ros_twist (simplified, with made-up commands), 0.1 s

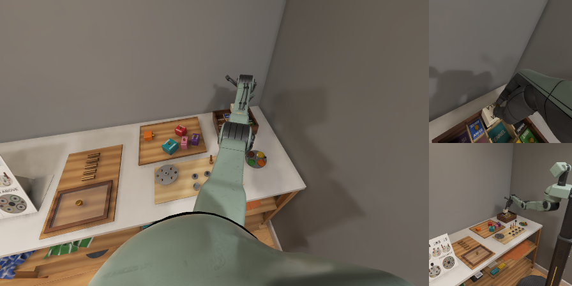R 830 -428 150, 26 22 -94, 47 -88 -8, 0, tips 19 43 148, 22 69 150, 8 53 79, -13 45 75. Base. Head -19 52. Camera 101 -25 785, 59 -20 -78, -33 -95 0

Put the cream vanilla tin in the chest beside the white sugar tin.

twist: {linear: {x: 0.019, y: -0.008, z: -0.055}, angular: {x: 0.00, y: 0.00, z: 0.00}}
gripper: {position: 0.000}
thumb: {thumb_x: 0.000, thumb_y: 0.000, thumb_z: 0.000}
index: {index_x: 0.000, index_y: 0.000, index_z: 0.000}
middle: {middle_x: 0.000, middle_y: 0.000, middle_z: 0.000}
ring: {ring_x: 0.000, ring_y: 0.000, ring_z: 0.000}
cmd_vel: {linear: {x: 0.000, y: 0.000}, angular: {z: 0.00}}
head: {pan: 0.00, tilt: 0.00}
